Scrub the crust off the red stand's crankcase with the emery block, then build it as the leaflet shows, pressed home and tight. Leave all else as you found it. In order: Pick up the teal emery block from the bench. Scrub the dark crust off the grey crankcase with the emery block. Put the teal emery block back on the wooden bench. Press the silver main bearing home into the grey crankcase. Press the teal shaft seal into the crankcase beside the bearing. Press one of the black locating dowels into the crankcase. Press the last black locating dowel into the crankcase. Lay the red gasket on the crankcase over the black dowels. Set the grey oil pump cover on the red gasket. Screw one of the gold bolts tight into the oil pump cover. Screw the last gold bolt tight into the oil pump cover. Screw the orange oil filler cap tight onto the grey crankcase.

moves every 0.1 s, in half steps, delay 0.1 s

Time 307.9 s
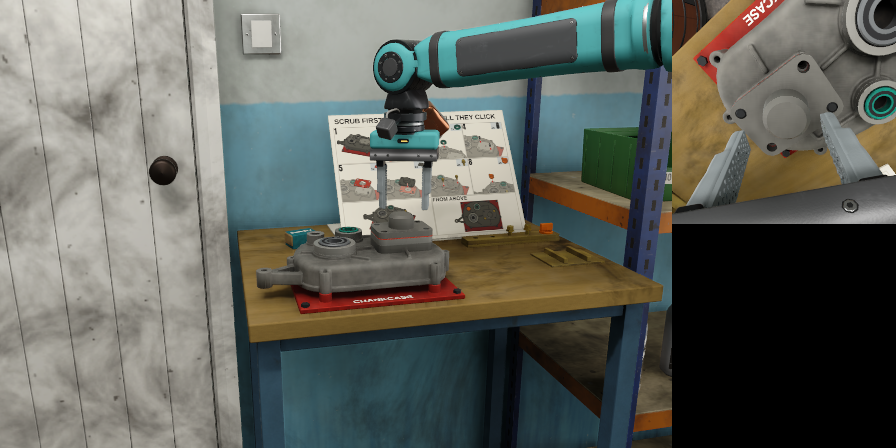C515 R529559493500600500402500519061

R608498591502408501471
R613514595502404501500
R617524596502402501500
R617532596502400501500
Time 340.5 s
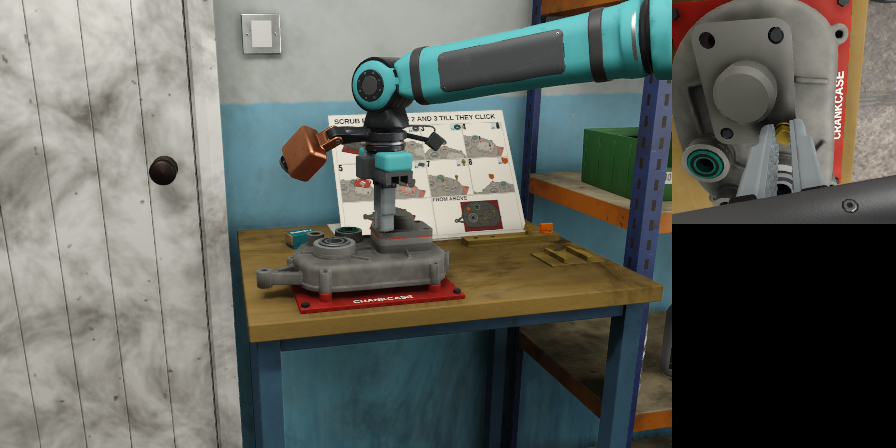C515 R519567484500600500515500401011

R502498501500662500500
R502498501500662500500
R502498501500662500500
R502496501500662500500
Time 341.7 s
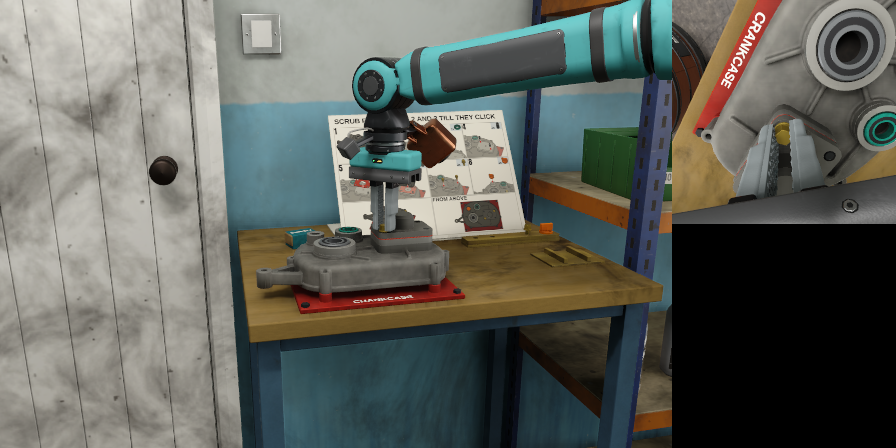C515 R519567484499600500423500563011

R504498501498662499500
R504498501498658499500
R504498501498638499500
R504496501498612499500
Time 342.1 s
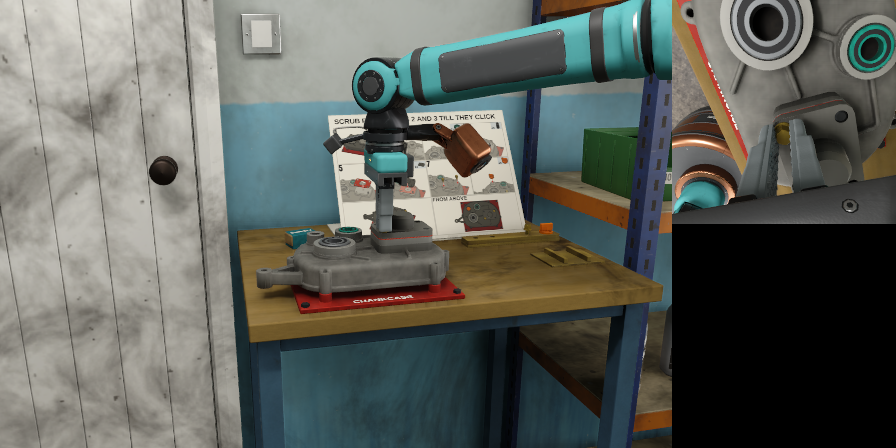C515 R519567484500600500503500600011

R504496501498574499500
hold
hold
R504496501500506500500
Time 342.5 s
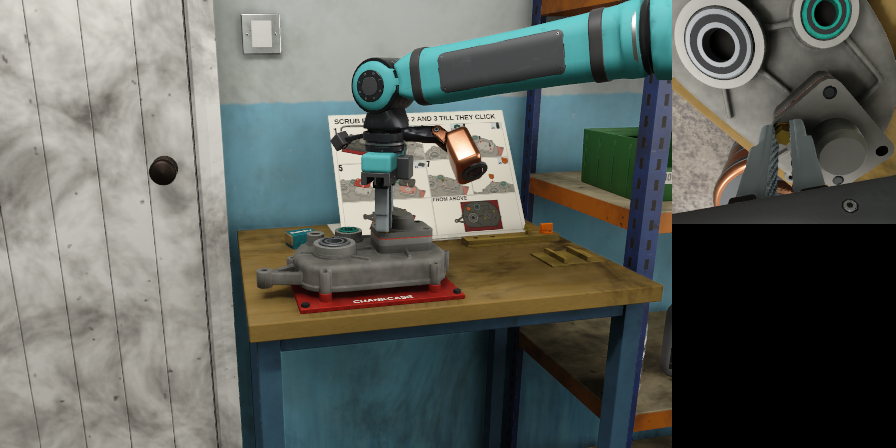C515 R519567484500600500535500594011

hold
hold
hold
R504496501500498500510
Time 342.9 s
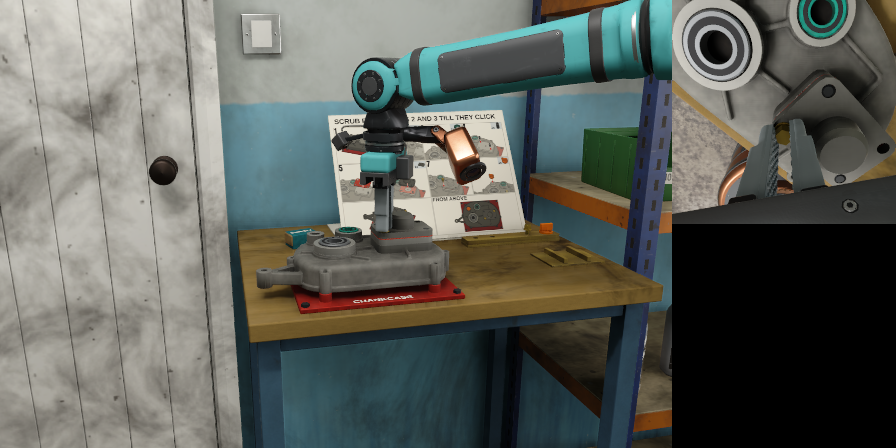C515 R519567484500600500536500593011

hold
hold
R503498499
R503498499500492500500
R503498499502454501500
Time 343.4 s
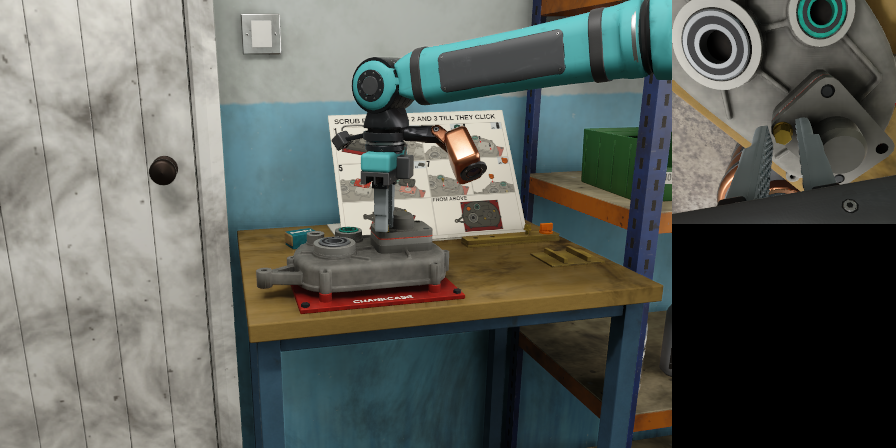C515 R519567484500600500535500594021

R503498499502408501500
R502498501502370501500
R502496501502350501500
R503496499502342501500
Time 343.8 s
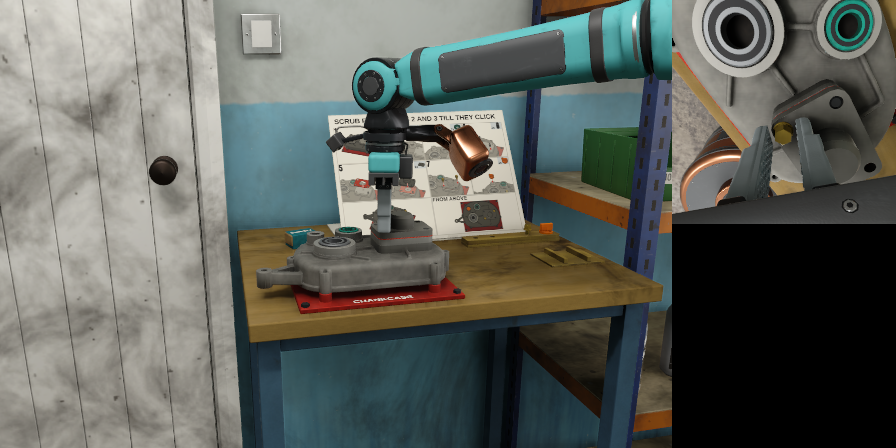C515 R519567484500600500502500600021

R503496499502338501500
R503498499502338501500
R503498499502338501500
R503498499502338501500
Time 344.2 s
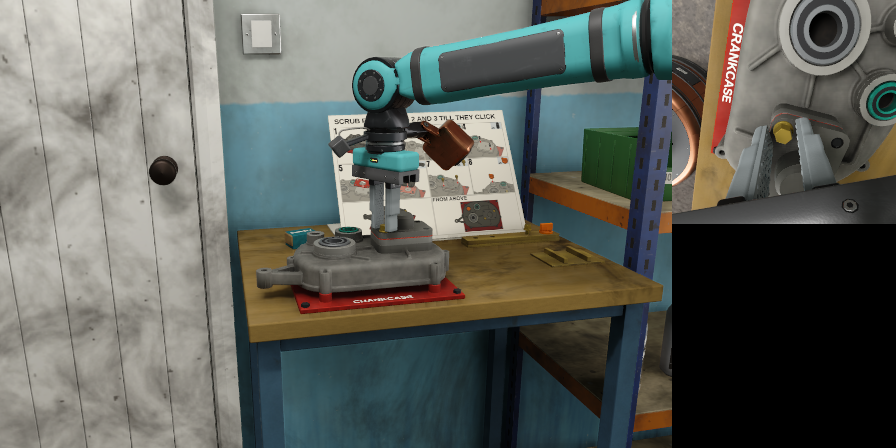C515 R519567484500600500421500562021

R503498499502338501500
R503496499502338501500
R503498499502338501500
R502496501502338501500
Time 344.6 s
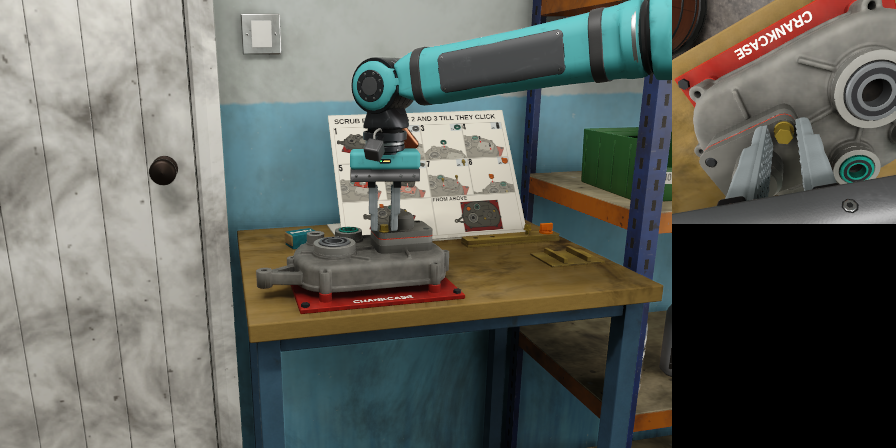C515 R519567484500600500402500483021

R502498501502338501500
R502496501499338502500
R503498499499340502500
R504498499499340502500
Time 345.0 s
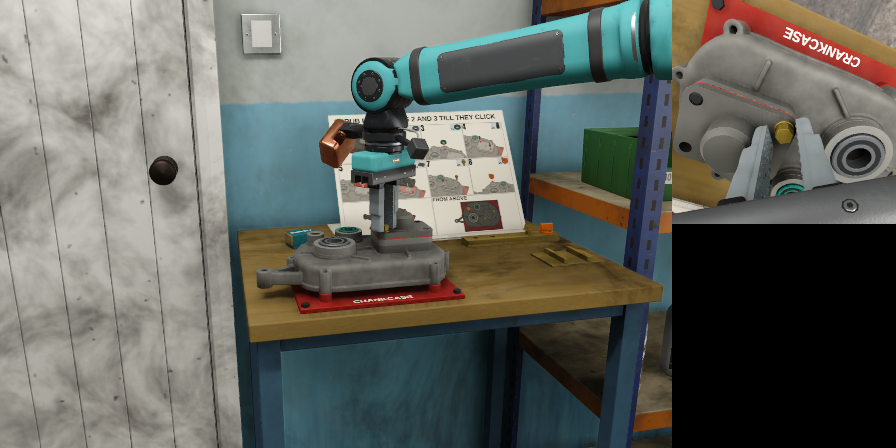C515 R519567484500600500439500421021

R504498499502338501500
R503496499502338501500
R503496499500338500500
R503496499500338500500
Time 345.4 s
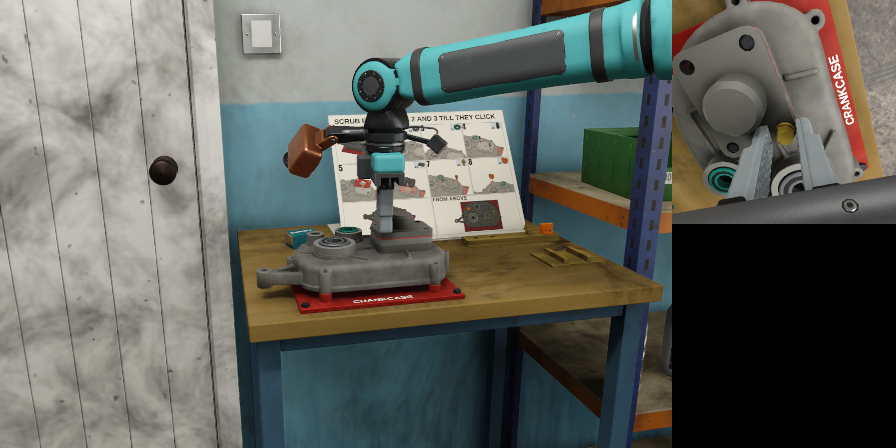C515 R519567484500600501517501402021

R502498501500338500500
R502498501500338500500
R503498499500342500500
R503498499500362500500
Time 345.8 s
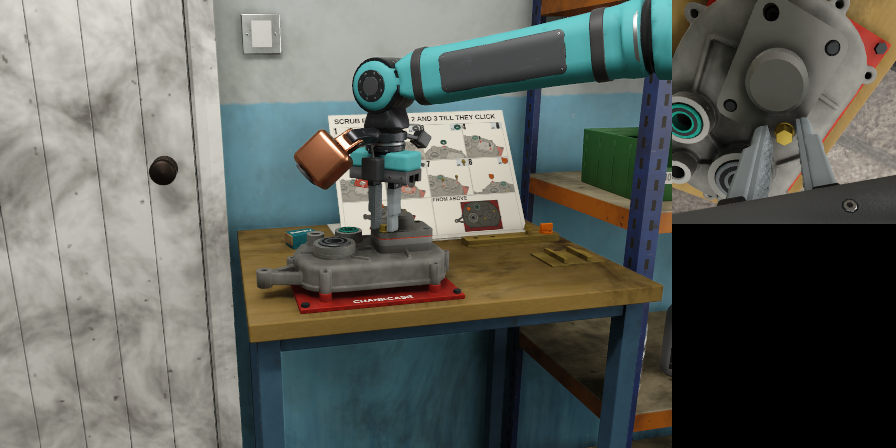C515 R519567484500600501585501447021

R503496499500388500500
R503496499500426500500
R502496501500460500478
hold
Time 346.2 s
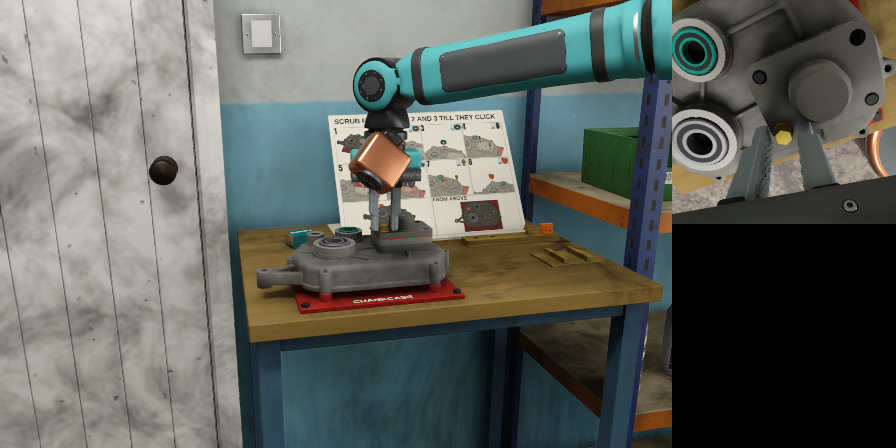C515 R519567484499600500600501509021

hold
hold
R503498499501508498500
R503498499500546500500
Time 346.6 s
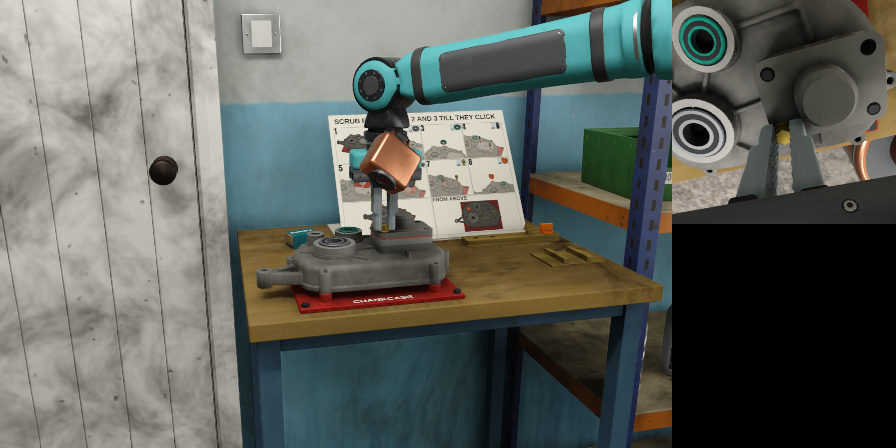C515 R519567484499600500599501516011

R503498499500592500500
R503498499498630499500
R503498499498650499500
R503498499498658499500
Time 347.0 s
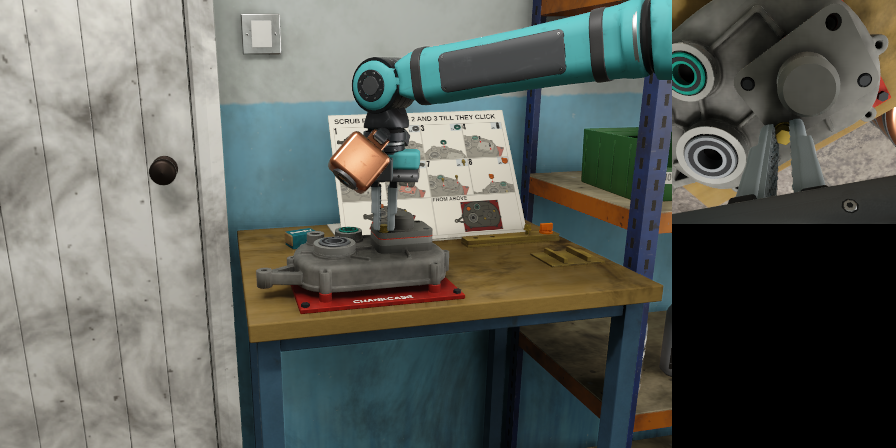C515 R519567484500600500593500463011

R502498501500660500500
R502498501500662500500
R502498501500662500500
R502498501500662500500
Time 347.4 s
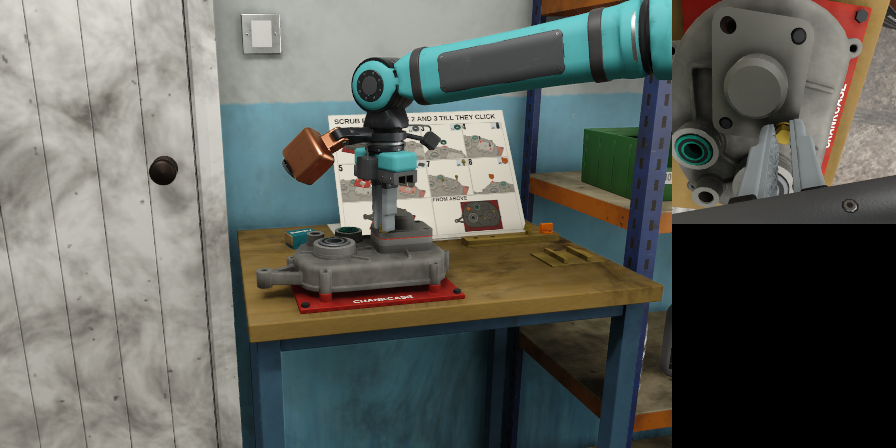C515 R519567484500600500535500406011

R502498501500662500500
R502500501500662500500
R502504501500662500500
R502506501500662500500
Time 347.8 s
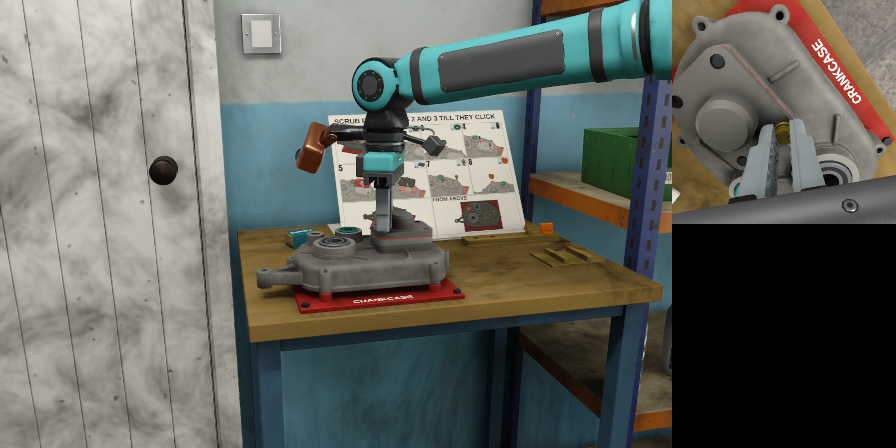C515 R519567484500600499454499411011

R502508501500662500500
R502512501500662500500
R502514501500660500500
R502516501500660500500
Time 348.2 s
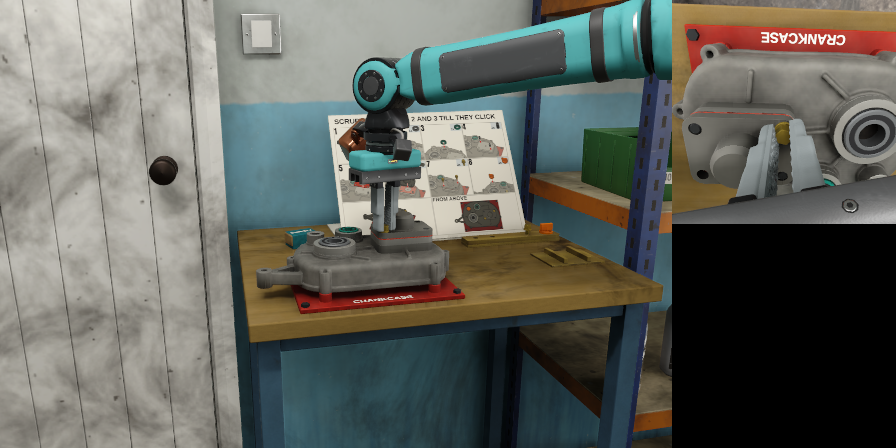C515 R519567484499600500406499465011

R502518501499662497500
R504522501498662499500
R504524501498662499500
R504524501498662499500
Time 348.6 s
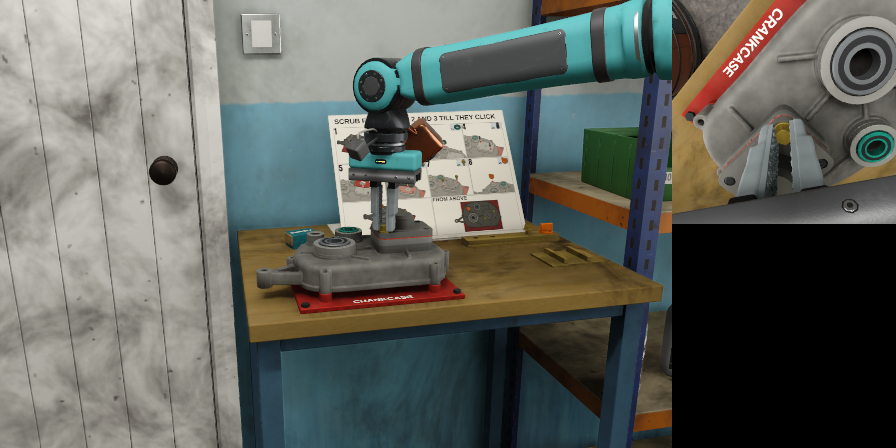C515 R519567484499600500411499546011

R504522501497662497500
R504522501496662499500
R504522501496656499500
R502522501498620499500
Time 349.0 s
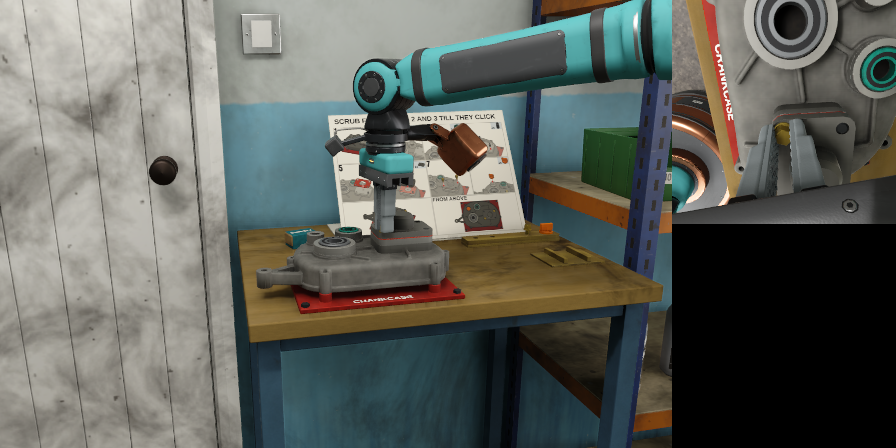C515 R519567484499600500473500596012

R502522501499578497500
hold
hold
hold
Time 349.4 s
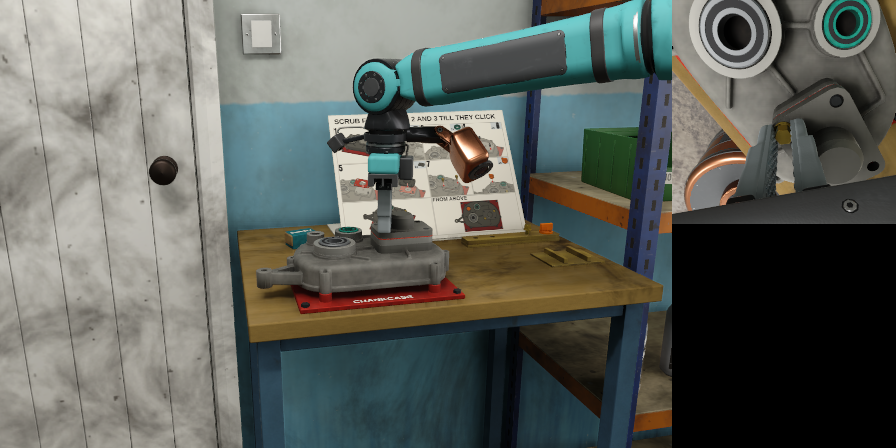C515 R519567484500600500515500599013

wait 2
R502510501
R502500501
R502498501
R502498501500500500510
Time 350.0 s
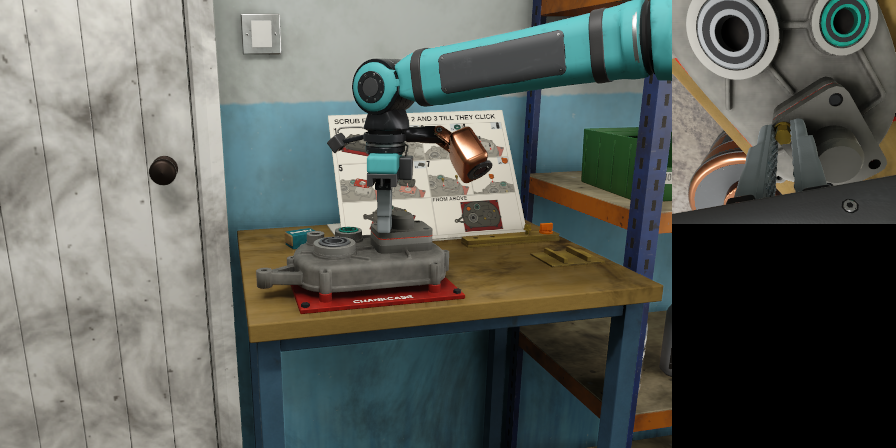C515 R519567484500600500517500599013

hold
hold
hold
R503492497
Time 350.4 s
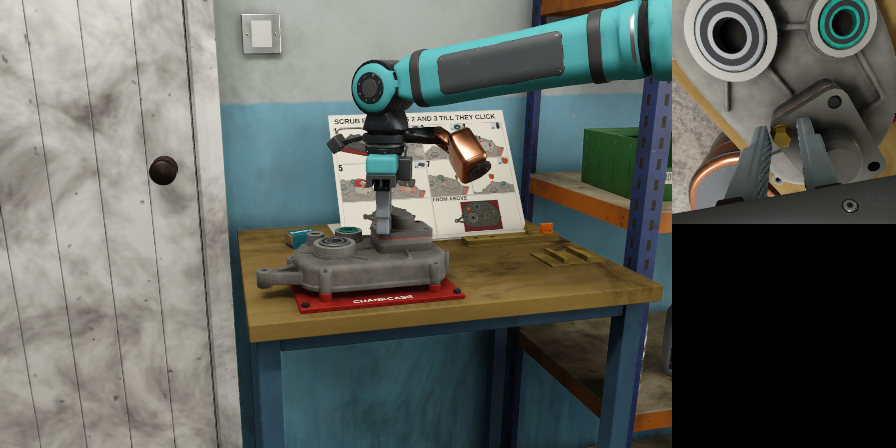C515 R519567484500600500517500599023

R503480499500496500500
R506464502500490500500
R519440513500462500500
R539424528502430501500
